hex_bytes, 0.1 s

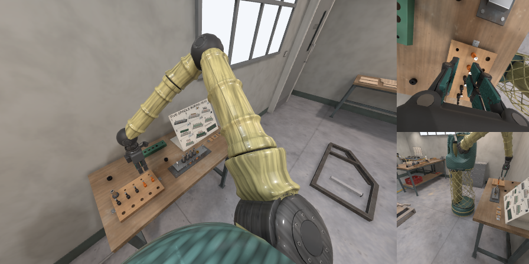R -321 635 444, 1 100 0, 68 -1 -74, 28. Base. Camera 1608, 0 64 77, 100 0 0

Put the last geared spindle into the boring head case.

6E87D4810800800800BFA800800800
